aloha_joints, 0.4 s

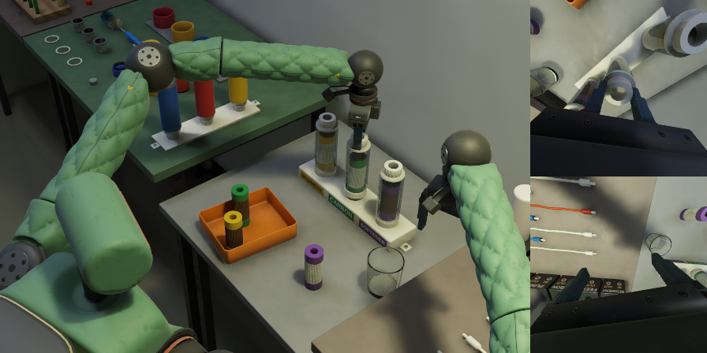R joints 154 69 -129 114 -63 102 -140, 591 -454 233, 0 0 -100, 0 100 0, 110. L joints 118 10 -113 72 -58 84 164, 879 -87 135, 0 0 -100, 94 33 0, 42. Torso joints 507. Camera -467 -785 1292, 61 45 -65, 58 -81 -2
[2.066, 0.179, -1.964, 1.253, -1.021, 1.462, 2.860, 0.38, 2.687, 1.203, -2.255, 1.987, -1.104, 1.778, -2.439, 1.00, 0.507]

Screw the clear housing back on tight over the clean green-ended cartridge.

[2.057, 0.179, -1.967, 1.255, -1.026, 1.452, 2.861, 0.26, 2.686, 1.201, -2.255, 1.986, -1.104, 1.777, -2.440, 1.00, 0.507]
